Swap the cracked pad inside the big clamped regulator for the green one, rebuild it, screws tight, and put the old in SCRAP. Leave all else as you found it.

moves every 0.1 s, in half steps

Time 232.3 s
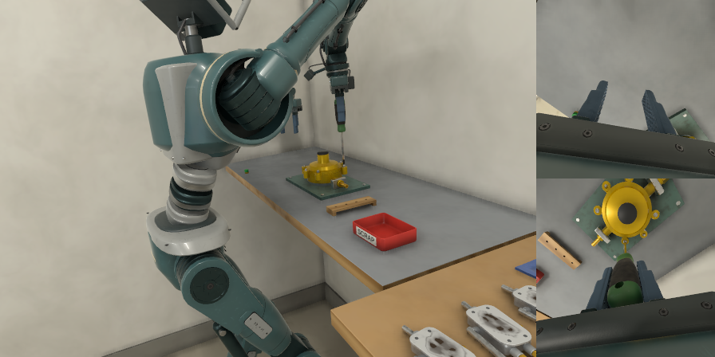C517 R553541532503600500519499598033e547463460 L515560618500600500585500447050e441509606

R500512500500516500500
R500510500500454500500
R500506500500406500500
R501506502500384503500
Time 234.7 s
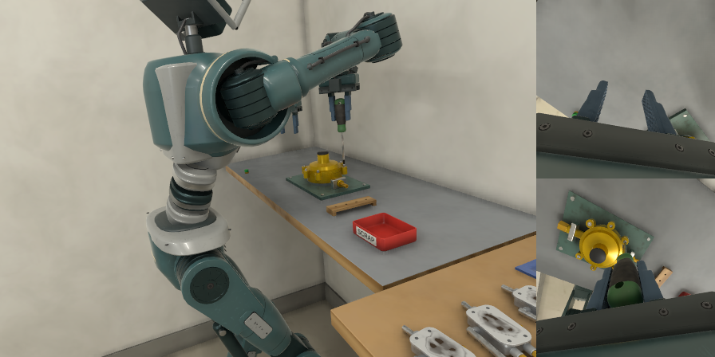C517 R553540532500600498590499456033e562488459 L515560618500600500585500447050e441509606

R500492500
hold
hold
R500488500500504500500
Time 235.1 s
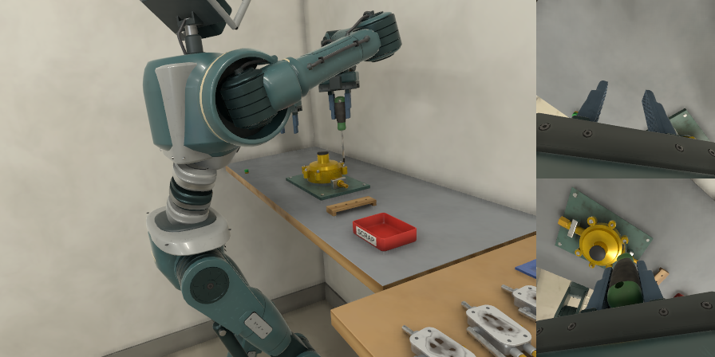C517 R553539532500600498591499459033e562487459 L515560618500600500585500447050e441509606

R498476501500514500500
R497474505500548500500
R496480508500584500500
R496486508500602500500e488476504
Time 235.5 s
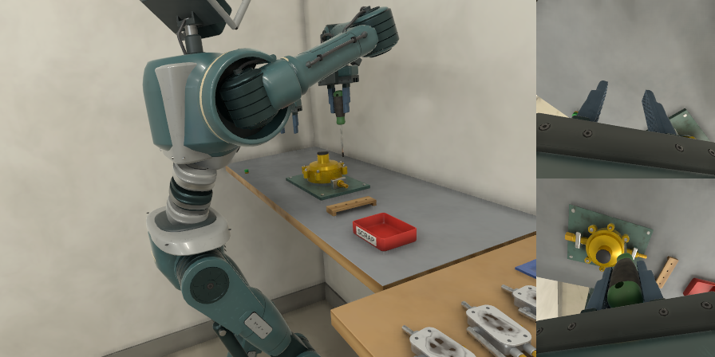C517 R552535533499600498572499430033e560484460 L515560618500600500585500447050e441509606

R496492511502604499500
R494492512502606499500
R496494514500606500500
R496494514500608500500
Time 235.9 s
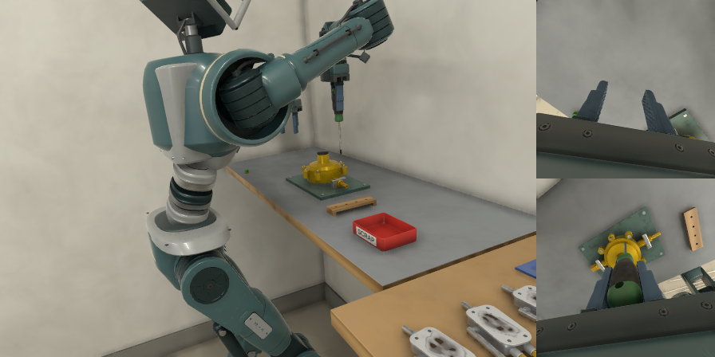C517 R551533536498600499501499400033e558480461 L515560618500600500585500447050e441509606

R494494515502608499500e485478510
R492494516502606499500e481476512
R494496518500606500500e481480512
R492498519500608500500e480480516
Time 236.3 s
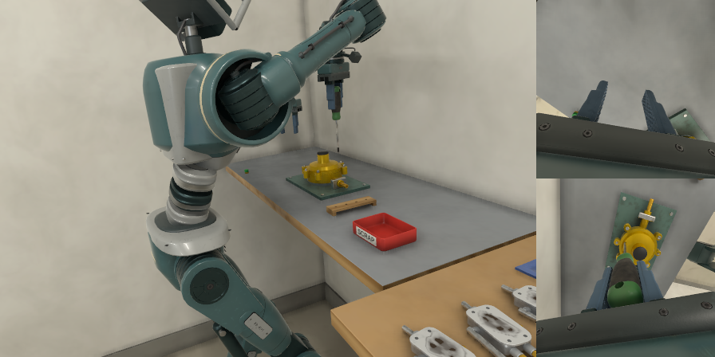C517 R550532539498600501429499430033e554476464 L515560618500600500585500447050e441509606

R492498519500608500500
R492498519502608499500
R494498518502608499500
R494500518500608500500
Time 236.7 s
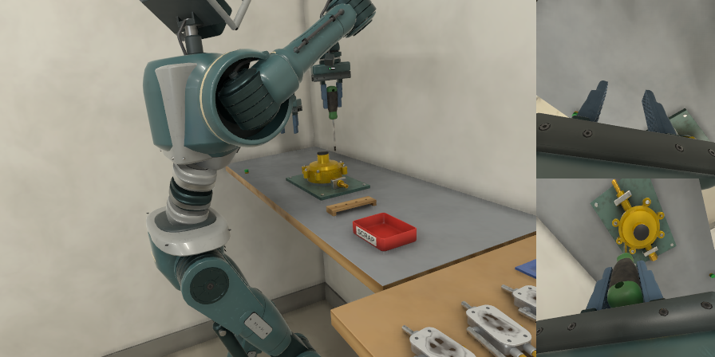C517 R548532543499600502400499503033e550472467 L515560618500600500585500447050e441509606

R492500519500606500500
R492502519500606500500
R494502518499608498500e469484522
R495502517499608498500e466484522
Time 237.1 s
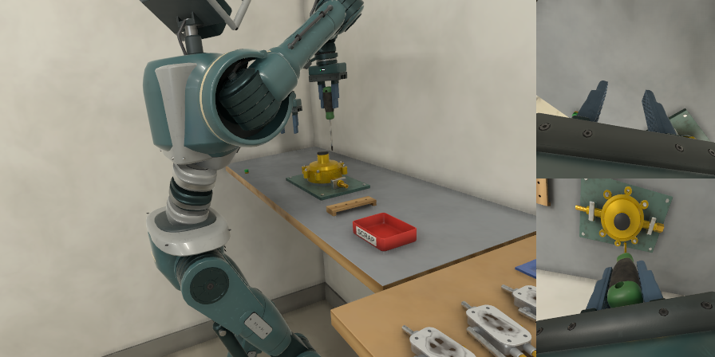C517 R547532547501600502433499574033e544469472 L515560618500600500585500447050e441509606

R495504517502606499500e469488522
R494504515502608499500e472490519
R493504513500606500500e484502518
R494506512500606500500e495512517
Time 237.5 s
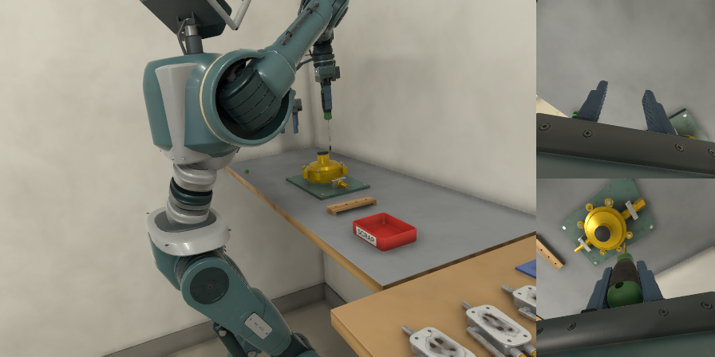C517 R546533551502600501506499600033e538468476 L515560618500600500585500447050e441509606

R496510511500606500500e497514515
R497508510500606500500e498514514
R496512508500600500500e496512514
R498516507500572500500e495508509
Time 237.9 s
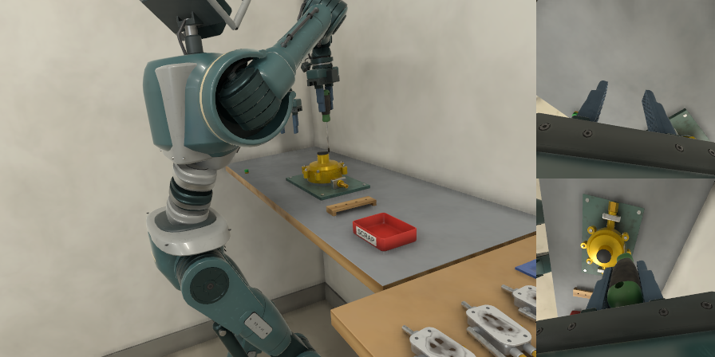C517 R545535553502600499574499567033e538471479 L515560618500600500585500447050e441509606

R498518504500540500500
R498512501500518500500
hold
R500500500
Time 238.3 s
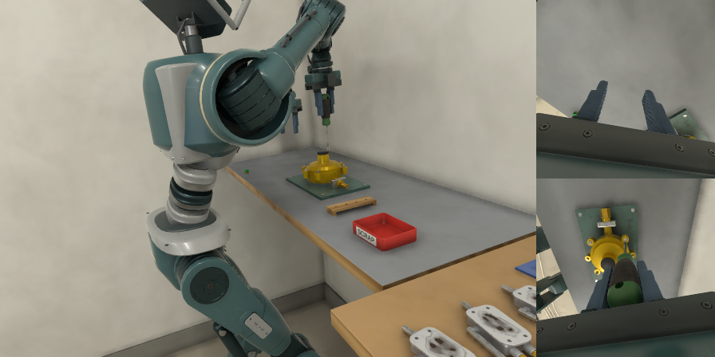C517 R544538553501600499586499552033e537472480 L515560618500600500585500447050e441509606

hold
R500502500
R500506500
R498512501
R498516501
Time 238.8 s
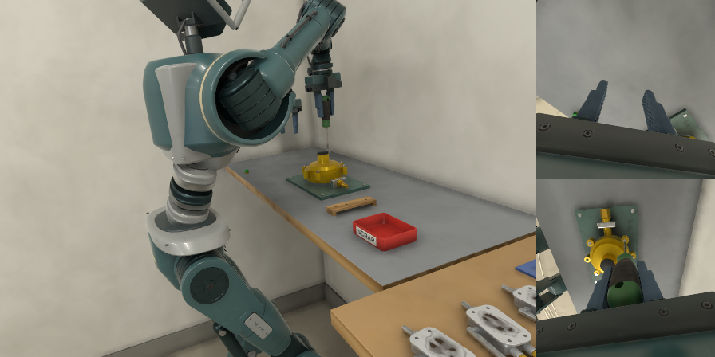C517 R544540554501600499586499552033e537472480 L515560618500600500585500447050e441509606

R500518500
R500518500
R501514502502492499500
R500510500502452499500
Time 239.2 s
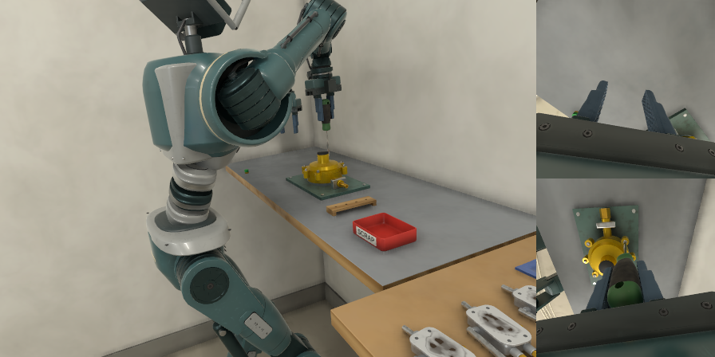C517 R544542554502600499582499557033e538473480 L515560618500600500585500447050e441509606

R501510502500406500500
R501510502500384500500
R501510502500378500500
R501510502500378500500
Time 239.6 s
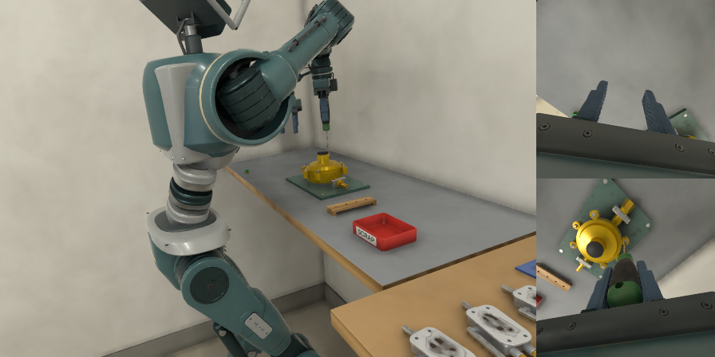C517 R544542554502600501512499599033e542476479 L515560618500600500585500447050e441509606

R500510503500378500500
R501510502500378503500
R501510502500380503500
R500510503501378502500
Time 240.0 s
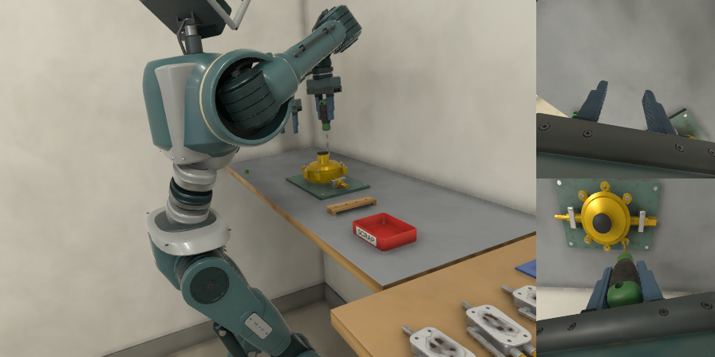C517 R544542554501600501438500579033e545480478 L515560618500600500585500447050e441509606

R498510501500378500500
R498510501501380502500
R501510502500378503500e509518498
R501508502500378503500
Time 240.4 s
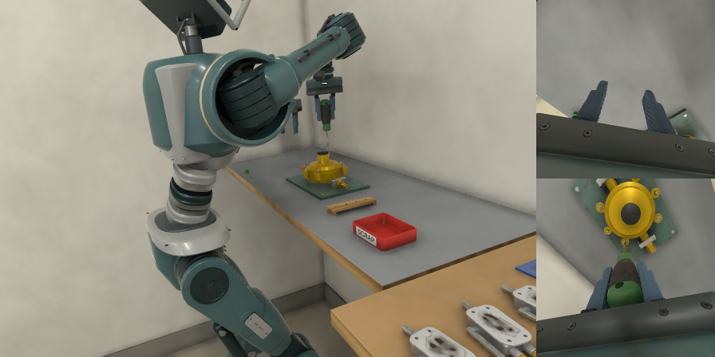C517 R544542554499600502401499489033e547484478 L515560618500600500585500447050e441509606

R498508501500380500500
R498508501500380500500
R500508500498378501500
R500508500500378503500
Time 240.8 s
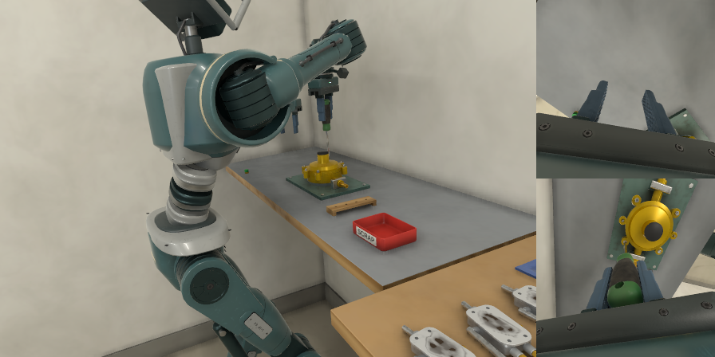C517 R544542554499600500446500416033e548487478 L515560618500600500585500447050e441509606

R500508500500378503500
R500508500498380501500
R500508500500380500500
R500508500500380500500
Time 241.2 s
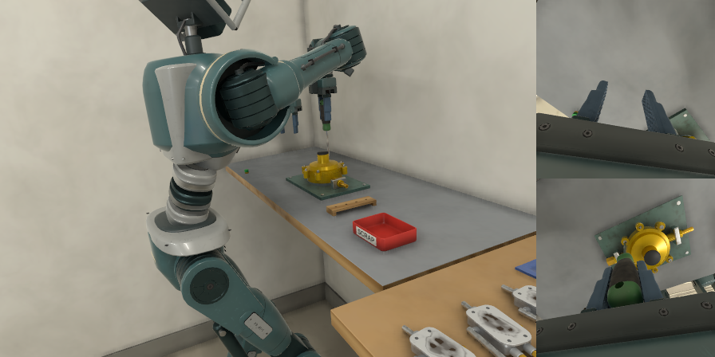C517 R544542554499600499531499405033e549490479 L515560618500600500585500447050e441509606

R503508500498380501500
R501508502498378501500e498504501
R501508502500386500500
R501508502500426500500
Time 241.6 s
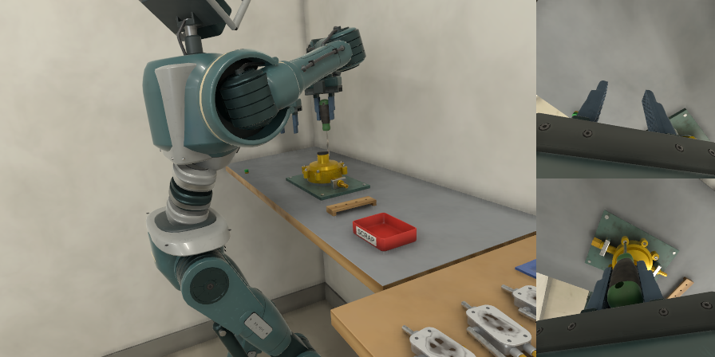C517 R544542554500600498591499459033e548491480 L515560618500600500585500447050e441509606

hold
hold
hold
R500498500
R502492499500508500500
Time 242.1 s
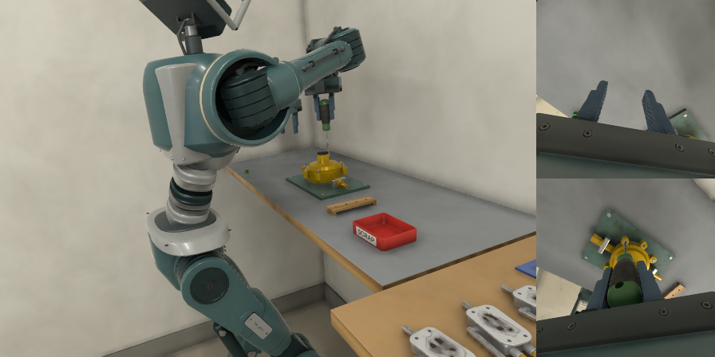C517 R544542554501600498593499463033e548491480 L515560618500600500585500447050e441509606

R502490499500546500500
R500494500502590499500
R500498500502610499500
R500500500501614502500
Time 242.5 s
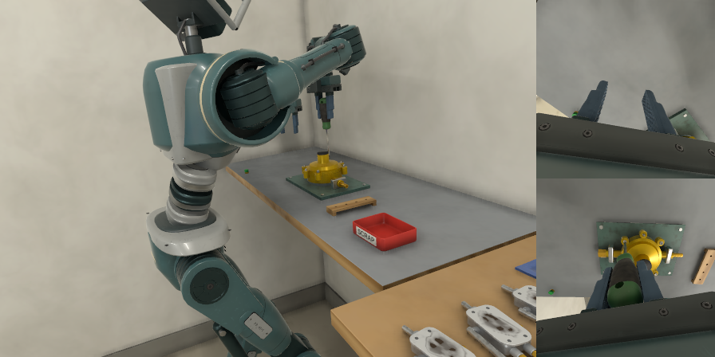C517 R544541554499600498551499414033e548490479 L515560618500600500585500447050e441509606

R500500500501614502500
R500498500500614500500
R498498501500614500500
R498500501502614499500
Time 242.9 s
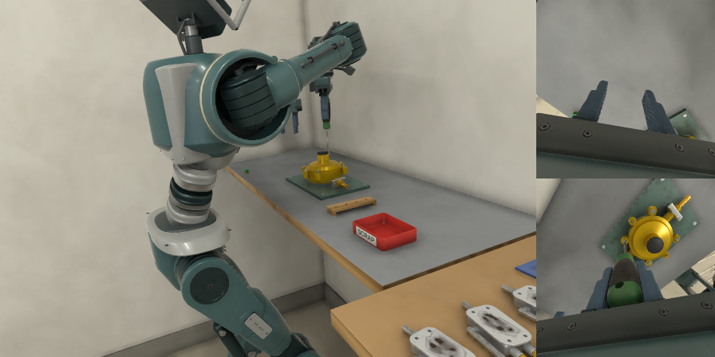C517 R544541554498600500469499405033e548488479 L515560618500600500585500447050e441509606

R500500500500614500500
R501500502500614500500e495482497
R501500502500616500500
R500500500502614499500
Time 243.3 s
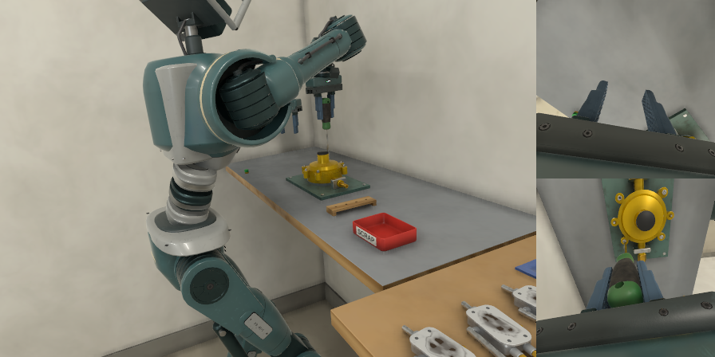C517 R544541554498600502408499461033e548485478 L515560618500600500585500447050e441509606

R500498500500614500500
R500500500500614500500
R500500500499616498500
R500500500500614500500
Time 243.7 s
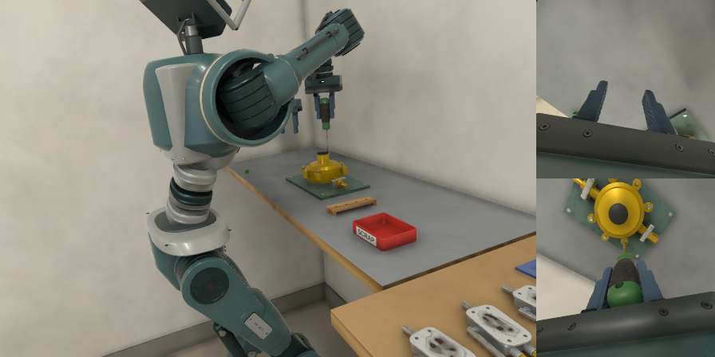C517 R544541554500600502410499544033e547482478 L515560618500600500585500447050e441509606

R502498499500616500500
R500498500500616500500e484478502
R500500500500614500500
R500500500500614497500
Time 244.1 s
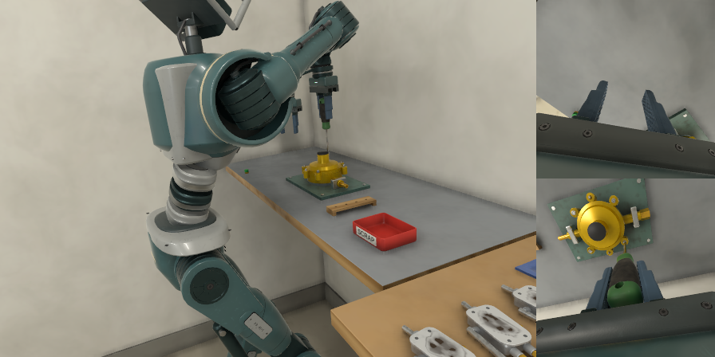C517 R544541554501600501465499594033e544478478 L515560618500600500585500447050e441509606

R500500500499614498500
R500500500500606500500
R502506499500566500500
R502512499500516500500
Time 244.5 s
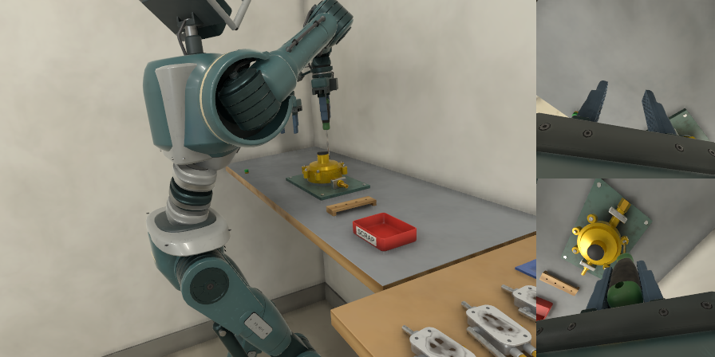C517 R544542554502600500535500594033e541476479 L515560618500600500585500447050e441509606

R500512500500456500500
R500506500500410500500
R500506500500388500500
R501506502501384502500
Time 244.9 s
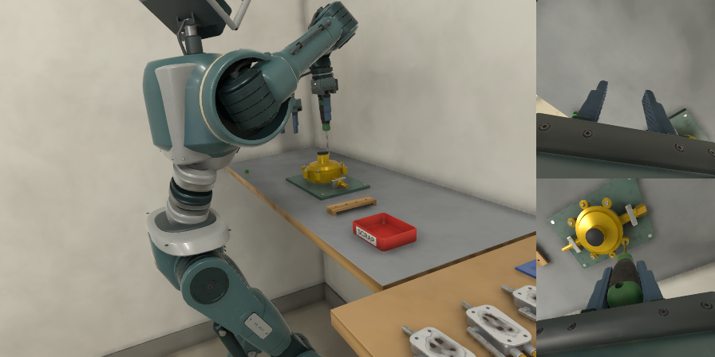C517 R544542554502600501472500596033e543478479 L515560618500600500585500447050e441509606

R501506502501382502500
R498506501500382500500e512514496
R498506501500382500500
R500506500500382503500
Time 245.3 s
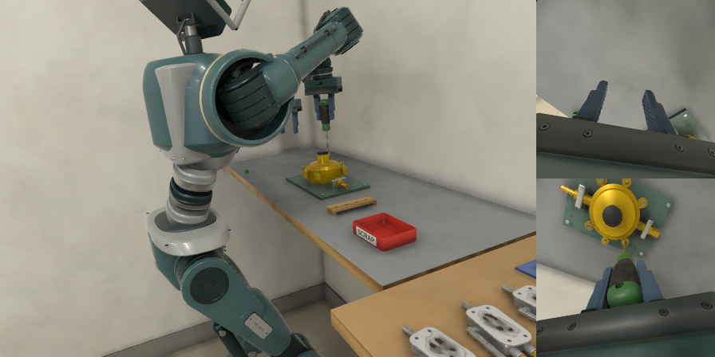C517 R544542554501600502409500541033e546481478 L515560618500600500585500447050e441509606

R501506502500384503500
R500506500500384503500
R498506501500382500500
R500506500500382500500
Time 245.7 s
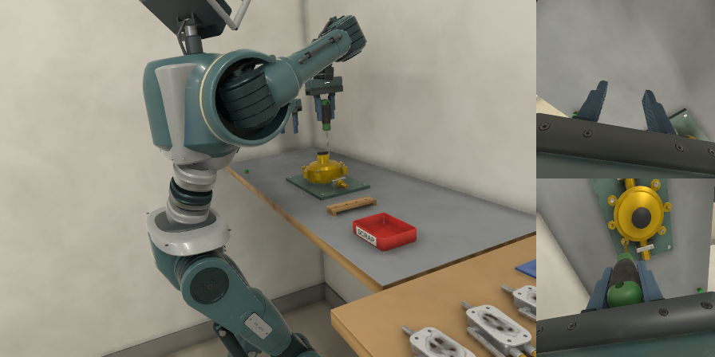C517 R544542554499600501409500458033e548485478 L515560618500600500585500447050e441509606

R500506500498382501500
R500506500500384503500
R500506500498384501500
R500506500500384500500e501508502
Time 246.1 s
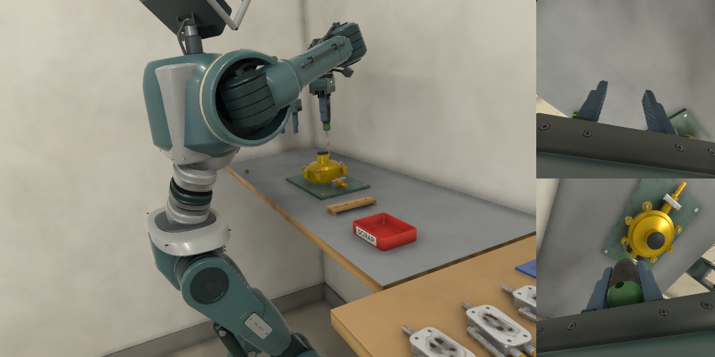C517 R544542554499600500472499404033e548489479 L515560618500600500585500447050e441509606

R500506500500384500500
R502506499498382501500
R502506499498382501500
R502506499498382501500
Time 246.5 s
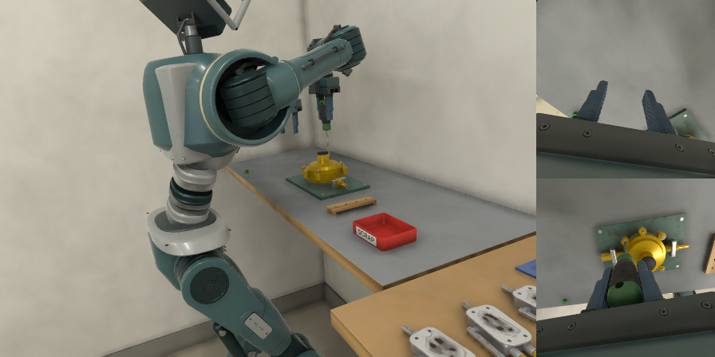C517 R544542554499600498555499416033e549490479 L515560618500600500585500447050e441509606

R502506499498384501500
R500506500500392500500
R500506500500430500500
hold
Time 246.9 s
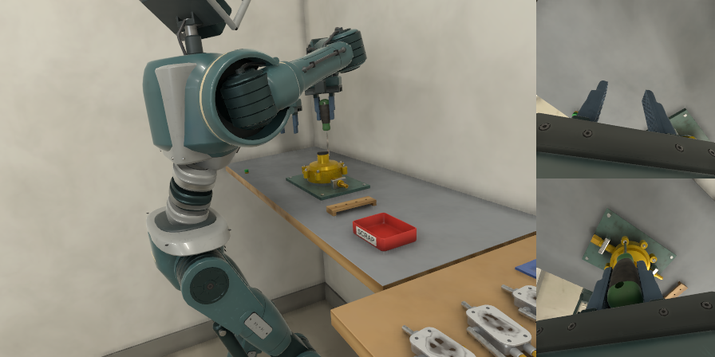C517 R544542554500600498593499463033e549492480 L515560618500600500585500447050e441509606

R501506502500494500500
hold
hold
R502498499
R502492499500508500500
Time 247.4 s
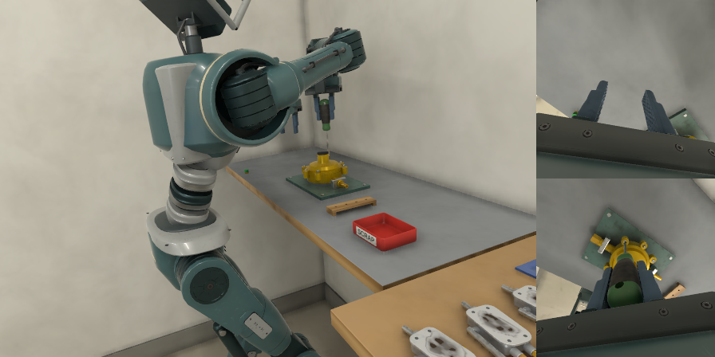C517 R544542554500600498593499464033e549492480 L515560618500600500585500447050e441509606

R501490502500548500500
R500494500500590500500
R500498500500610500500
R500500500502612499500e499486496
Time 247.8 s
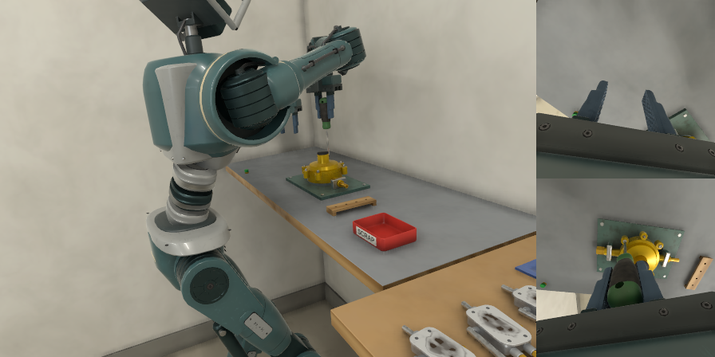C517 R544541554499600498560499420033e548491480 L515560618500600500585500447050e441509606

R500500500502614499500
R500498500500614500500
R500500500501616502500
R498500501502614499500
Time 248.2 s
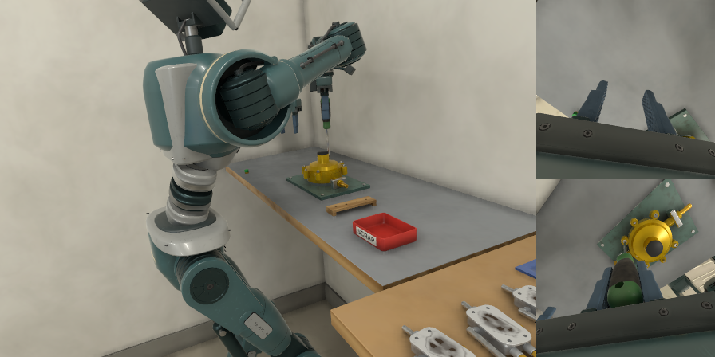C517 R544541554498600499490499401033e548488479 L515560618500600500585500447050e441509606

R500500500500614500500
R498498501500614500500
R501500502500616500500
R501500502502616499500e495478497
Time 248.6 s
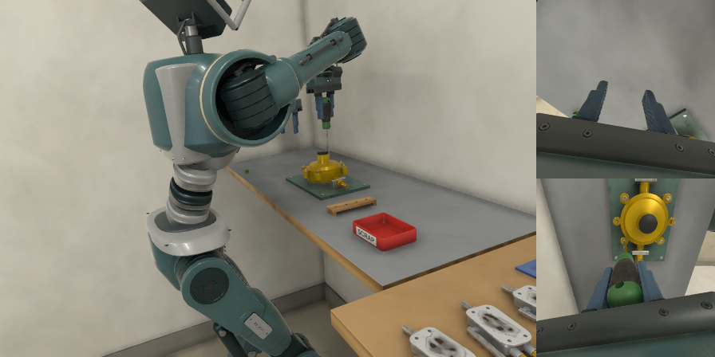C517 R544541554498600501413499451033e548486478 L515560618500600500585500447050e441509606

R500500500502616499500
R500498500500614500500
R500500500500614500500
R500500500500614500500
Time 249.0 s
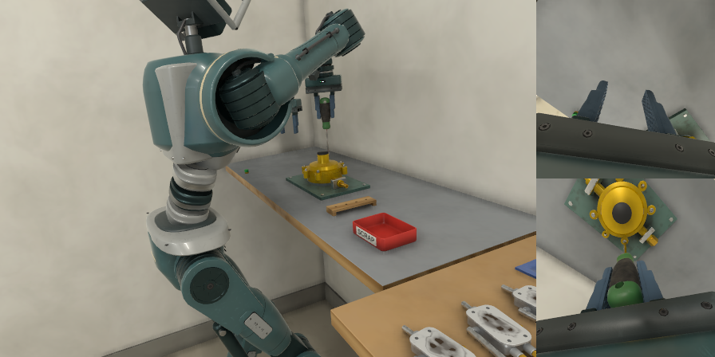C517 R544541554500600502406499534033e547482478 L515560618500600500585500447050e441509606

R502500499500614500500
R500498500500614500500
R500500500500616500500
R502498499499616498500e481480505
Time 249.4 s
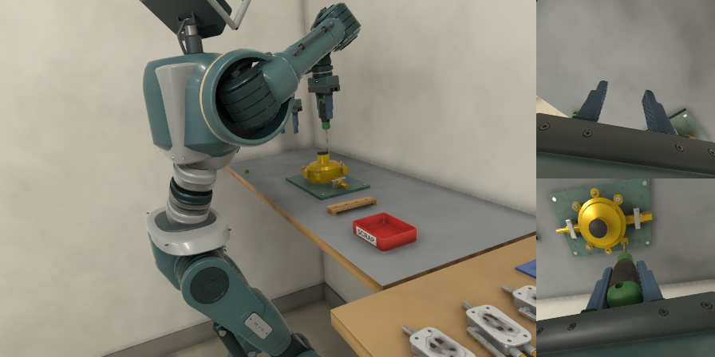C517 R544541554501600502465499594033e544479478 L515560618500600500585500447050e441509606

R502498499499614498500
R500500500502606499500
R500508500502566499500
R500514500500516500500
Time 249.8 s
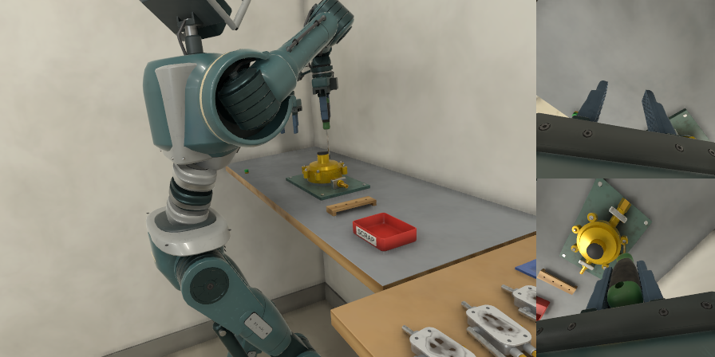C517 R545541554503600500534499594033e541476479 L515560618500600500585500447050e441509606

R500512500498456501500
R498512501498410501500
R498512501498388501500
R497512500498384501500
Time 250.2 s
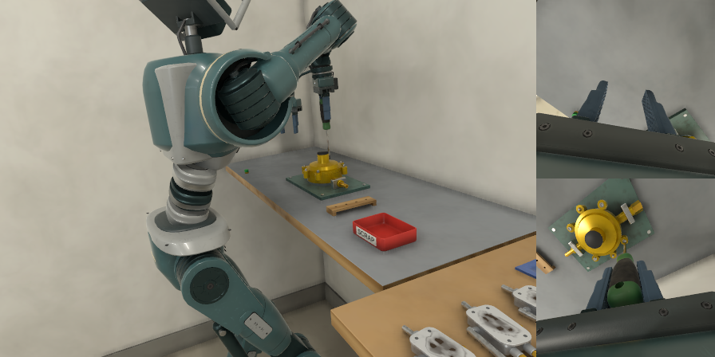C517 R545541554503600501483499598033e543478479 L515560618500600500585500447050e441509606

R499512498500382503500e516516495
R499512498498382504500
R497512500497382502500
R497512500497382502500
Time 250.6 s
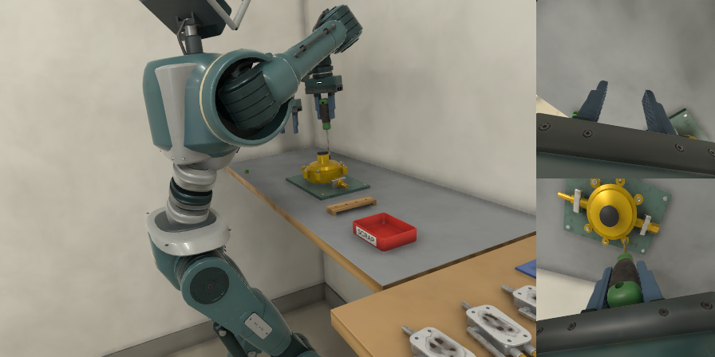C517 R544541554502600502414500551033e546481478 L515560618500600500585500447050e441509606

R499512498498384504500
R499512498498382504500
R497512500497382502500
R499512498497382502500
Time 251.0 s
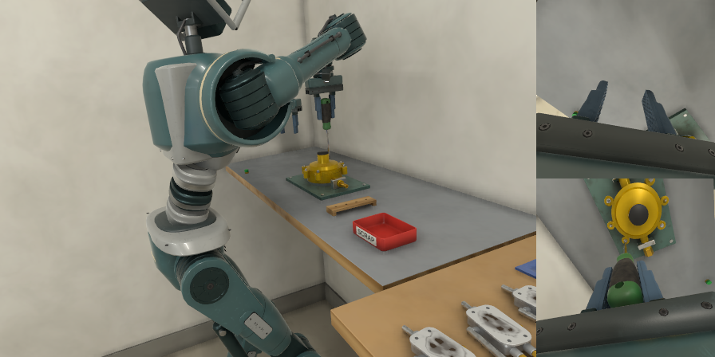C517 R544541554500600502405500469033e548485478 L515560618500600500585500447050e441509606

R498512497497382502500
R499512496497382502500
R500512497496382501500
R500512497496382501500
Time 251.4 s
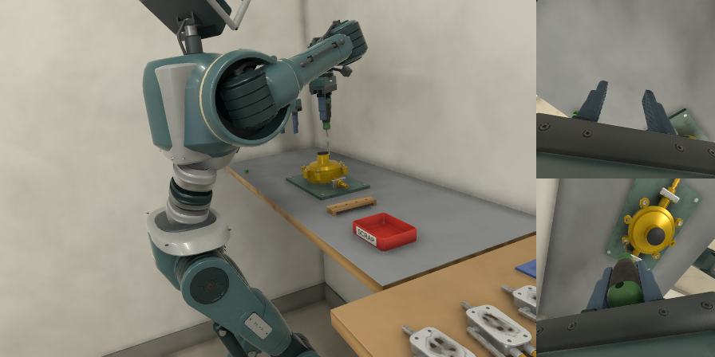C517 R544541554499600501462500408033e549488478 L515560618500600500585500447050e441509606

R500512497497382500500e499510506
R500512497497382500500
R503512498497382500500
R503512498497382500500
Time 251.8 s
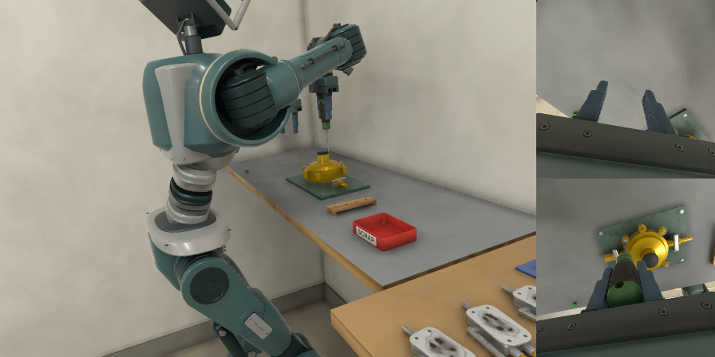C517 R544541554499600500545500411033e549490479 L515560618500600500585500447050e441509606

R504512499497384500500
R502512499497390500500
R503512500499430498500
R503512500499474498500
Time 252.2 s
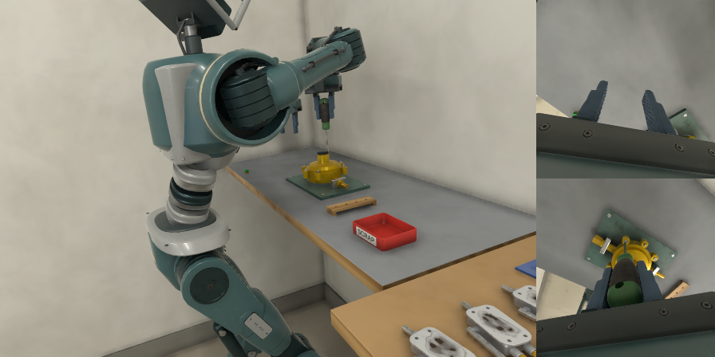C517 R544541554500600499593500462033e549492480 L515560618500600500585500447050e441509606

R504512499499494498500
hold
hold
R503496500499488498500
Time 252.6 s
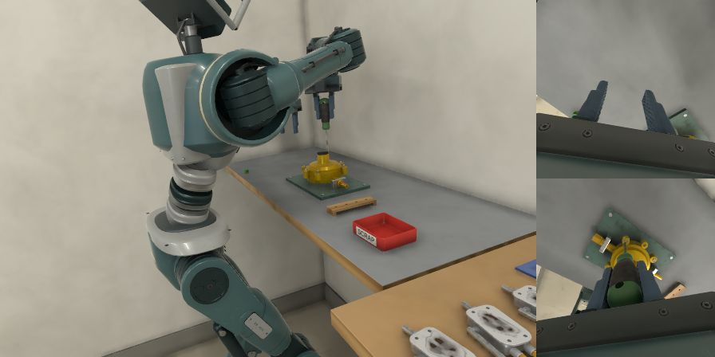C517 R544541554500600499593500464033e549492480 L515560618500600500585500447050e441509606

R503482500499486498500
R502480499500532500500
R499490498500586500500
R500498500500610500500
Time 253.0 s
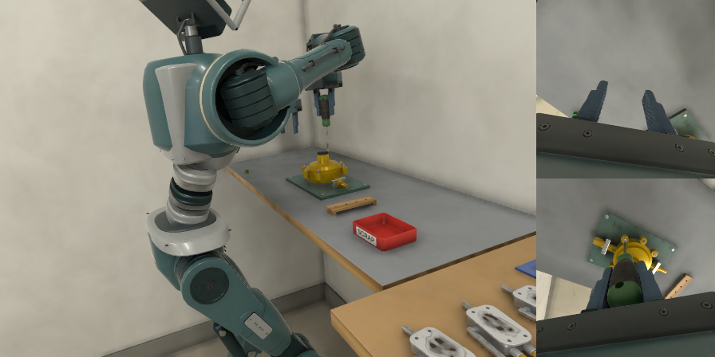C517 R544539553499600498582499442033e548490480 L515560618500600500585500447050e441509606

R501500502502616499500
R500498500502616499500e499482496
R500498500500616500500
R500498500500618500500
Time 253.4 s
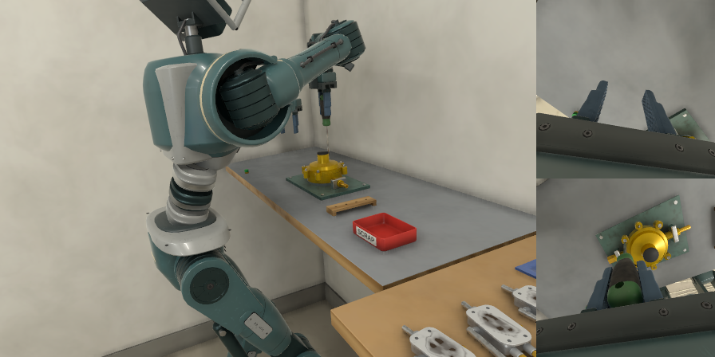C517 R544538554498600499509499400033e548487479 L515560618500600500585500447050e441509606

R498500501500618500500
R500500500502618499500
R500498500502616499500
R500498500500616500500
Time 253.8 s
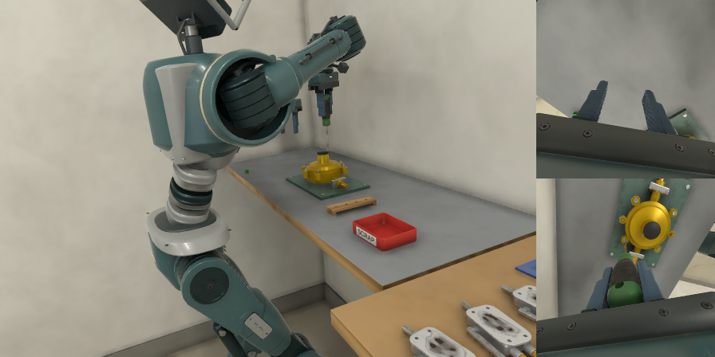C517 R544538554499600501429500430033e548485478 L515560618500600500585500447050e441509606

R500500500500616500500
R501500502500618500500
R501498502502618499500
R500498500502616499500e490476497
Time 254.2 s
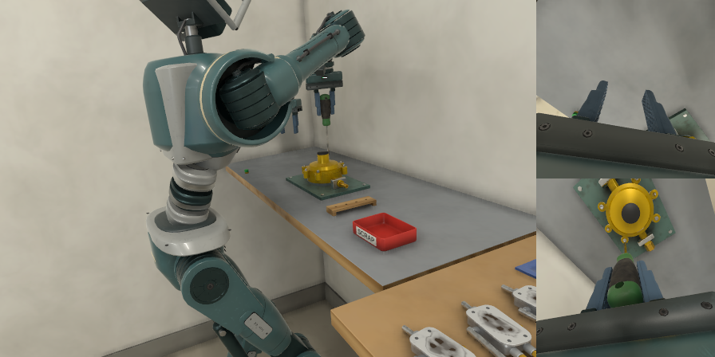C517 R544538554500600502400500509033e547482477 L515560618500600500585500447050e441509606

R499500498500618500500
R500498500500618500500
R500498500500616500500
R500498500500616500500
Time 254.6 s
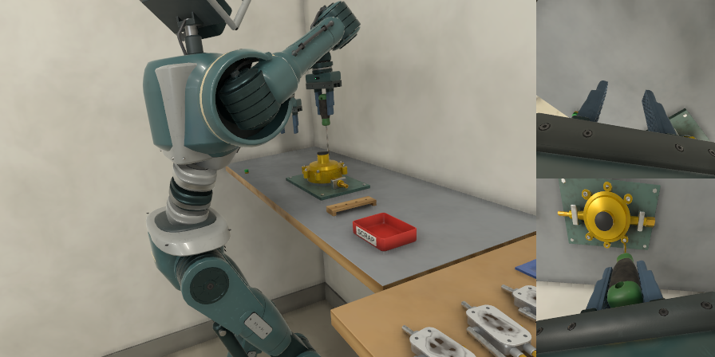C517 R544538554501600502444499583033e544478478 L515560618500600500585500447050e441509606

R500500500500616500500
R500500500500618500500
R502498499500610500500e479480506
R502498499500570500500
